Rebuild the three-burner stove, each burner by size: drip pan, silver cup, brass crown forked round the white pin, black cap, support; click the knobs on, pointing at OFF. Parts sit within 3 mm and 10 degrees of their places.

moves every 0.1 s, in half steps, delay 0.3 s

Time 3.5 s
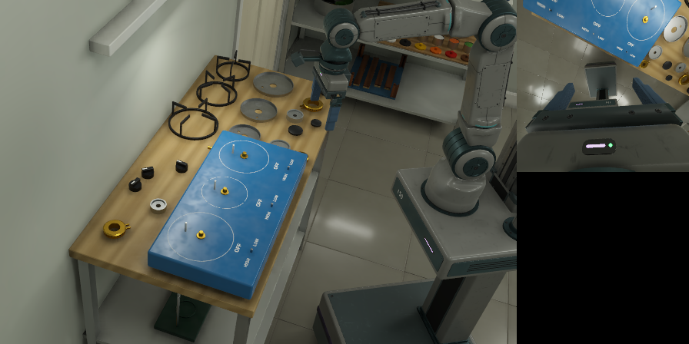C541 R561725564500600499480500598110e648658571

B546497421
B547497419
B546497420
B543497426
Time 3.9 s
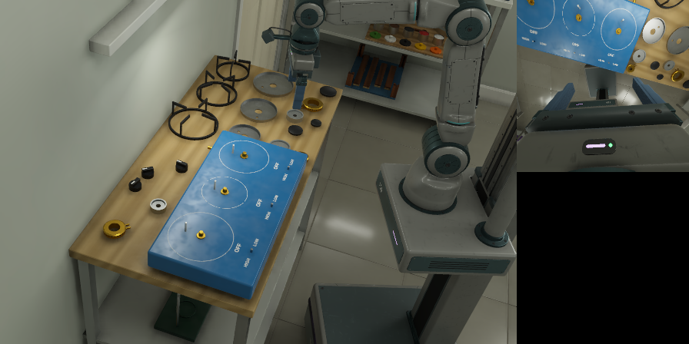C541 R544725587500600499500501600110e631658576

B538497433
B532498445
B524499459
B516499475
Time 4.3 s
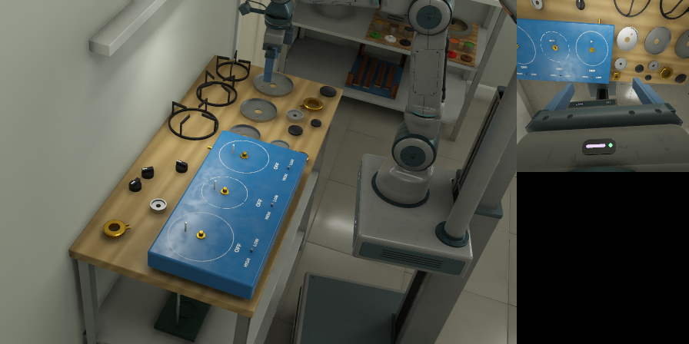C541 R531725613500600499521501598110e614658584

R500500496 B507499488
R500500496
hold
hold
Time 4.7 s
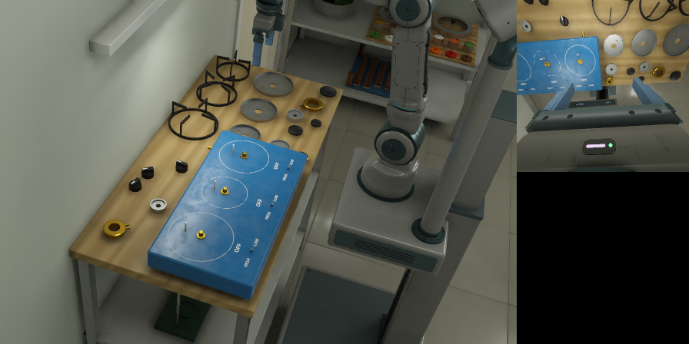C541 R528725625500600499529501596110e608658589

hold
hold
hold
R500494502500500500460 B500500500
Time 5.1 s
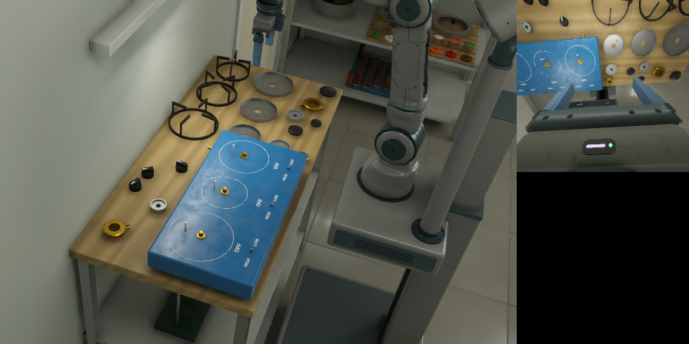C541 R528725624500600499529501596110e608658589

R499492508500502500460
R500498522500506500460
R499508536500510500460
R497526552500514500465
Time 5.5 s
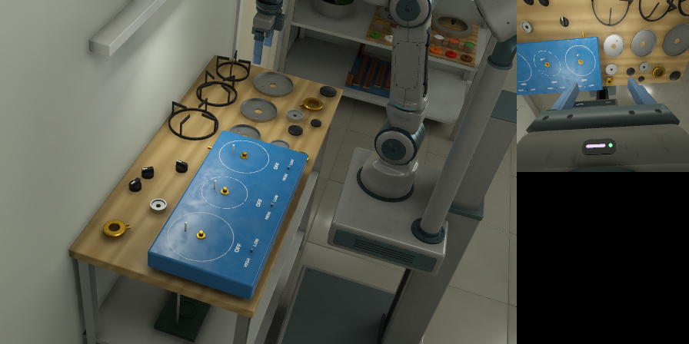C541 R528724625500600500529501596070e608658589

R496544564500516500500
R495562570500518500500
R495572574500518500500
R497576574500518500500
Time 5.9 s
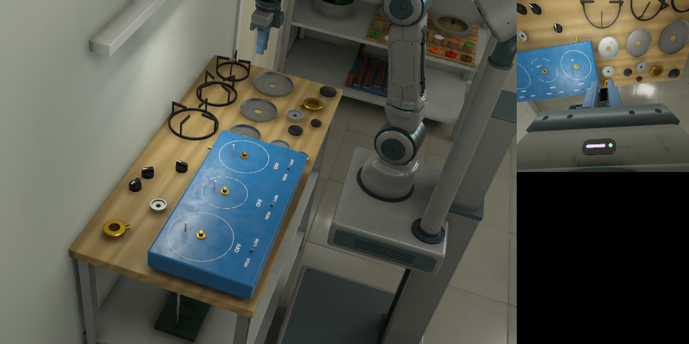C541 R527727633500600499537501593017e605659591

R497578574502520500500
R497580572502520500500
R495580568500518500500
R496578560500516500500
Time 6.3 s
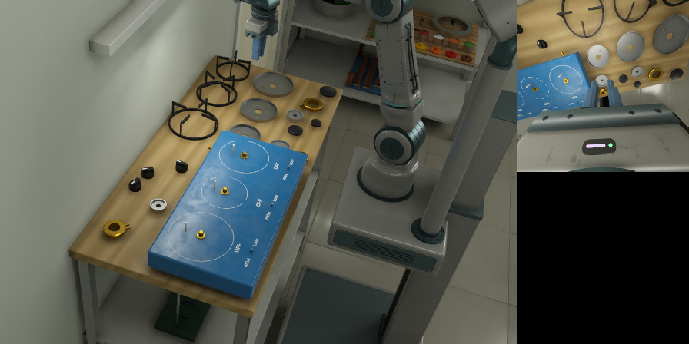C541 R526744650500600499550501586017e595663600

R498578546502512500500
R499576528502508500500
R499578514
R499578506
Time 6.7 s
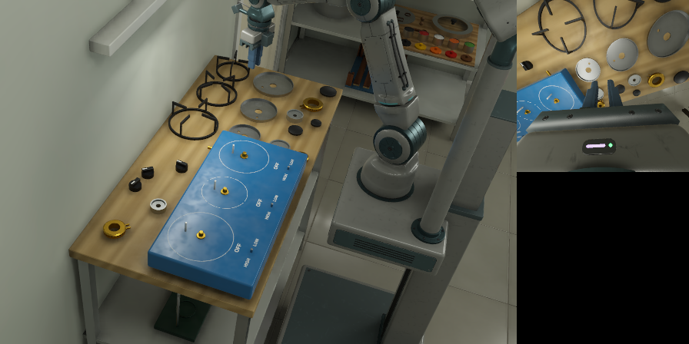C541 R525761662500600500560500580017e586669609

R500578502
R500576500
R500578498
R502578498
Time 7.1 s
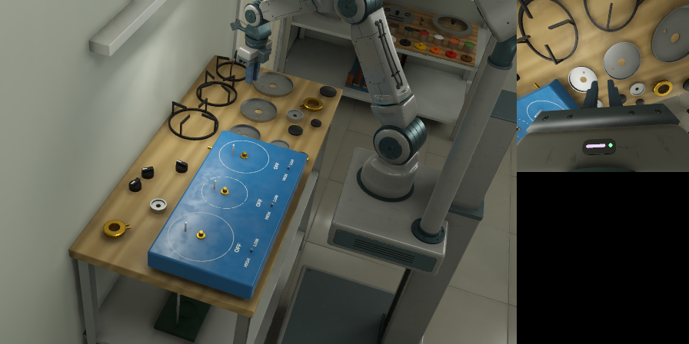C541 R525777664500600500561500579017e580674614

R502574500
R500564500
R500552500
R500532500
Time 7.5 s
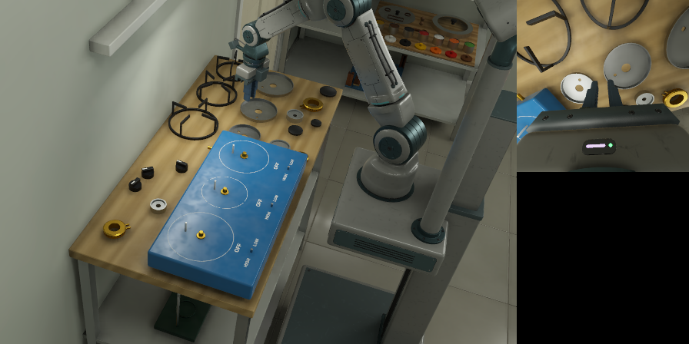C541 R525793664500600500561500579017e575679618

R500516500
hold
hold
hold
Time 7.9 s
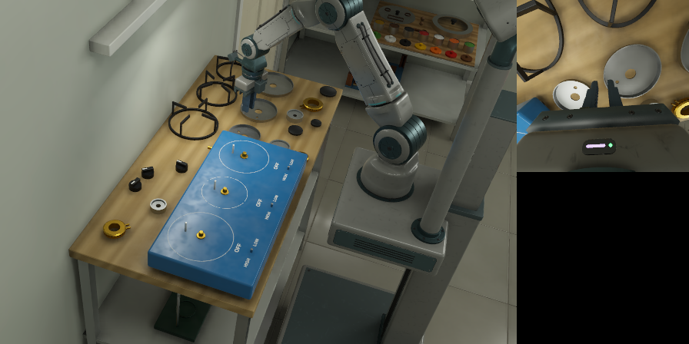C541 R525801664500600500561500579017e572682620

R500502502
R502508502
R502520504
R502530504
R502534502
